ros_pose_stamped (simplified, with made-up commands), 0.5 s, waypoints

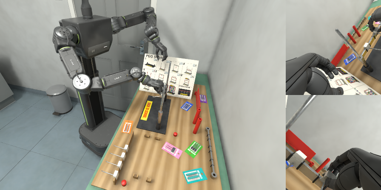R 641 6 185, 45 16 -88, 82 31 48, 9, tips 13 28 104, 20 50 105, 5 50 105, -9 35 47, -18 35 43. L 498 226 294, 5 2 -100, -100 -1 -5, 26, tips 12 -20 104, 20 -58 105, 5 -59 105, -9 -34 55, -18 -33 50. Base. Camera 931 -664 706, -43 67 -60, 83 56 4
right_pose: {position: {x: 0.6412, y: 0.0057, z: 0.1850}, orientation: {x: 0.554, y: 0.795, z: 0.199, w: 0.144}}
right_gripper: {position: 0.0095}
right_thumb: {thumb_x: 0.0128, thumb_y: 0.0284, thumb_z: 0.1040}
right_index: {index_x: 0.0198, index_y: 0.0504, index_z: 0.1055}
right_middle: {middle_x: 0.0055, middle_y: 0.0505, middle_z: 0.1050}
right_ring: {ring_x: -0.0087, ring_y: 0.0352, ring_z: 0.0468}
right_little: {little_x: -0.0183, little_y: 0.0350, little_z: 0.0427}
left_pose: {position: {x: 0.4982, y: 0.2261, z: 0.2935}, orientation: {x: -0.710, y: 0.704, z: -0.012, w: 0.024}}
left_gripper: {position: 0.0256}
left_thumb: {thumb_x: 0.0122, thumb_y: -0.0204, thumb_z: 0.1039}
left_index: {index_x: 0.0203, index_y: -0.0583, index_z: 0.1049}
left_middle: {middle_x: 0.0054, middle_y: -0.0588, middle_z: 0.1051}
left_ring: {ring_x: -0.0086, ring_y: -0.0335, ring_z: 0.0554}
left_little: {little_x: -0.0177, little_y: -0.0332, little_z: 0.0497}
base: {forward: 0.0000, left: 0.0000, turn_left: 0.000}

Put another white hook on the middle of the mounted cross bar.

right_pose: {position: {x: 0.6504, y: 0.0091, z: 0.1837}, orientation: {x: 0.566, y: 0.812, z: 0.116, w: 0.085}}
right_gripper: {position: 0.0000}
right_thumb: {thumb_x: 0.0147, thumb_y: 0.0441, thumb_z: 0.0981}
right_index: {index_x: 0.0186, index_y: 0.0408, index_z: 0.1020}
right_middle: {middle_x: 0.0050, middle_y: 0.0437, middle_z: 0.1019}
right_ring: {ring_x: -0.0089, ring_y: 0.0355, ring_z: 0.0466}
right_little: {little_x: -0.0179, little_y: 0.0349, little_z: 0.0426}
left_pose: {position: {x: 0.4983, y: 0.2263, z: 0.2934}, orientation: {x: -0.710, y: 0.704, z: -0.012, w: 0.024}}
left_thumb: {thumb_x: 0.0121, thumb_y: -0.0203, thumb_z: 0.1040}
left_ring: {ring_x: -0.0086, ring_y: -0.0334, ring_z: 0.0553}
left_little: {little_x: -0.0174, little_y: -0.0332, little_z: 0.0498}
base: {forward: 0.0000, left: -0.0001, turn_left: 0.000}
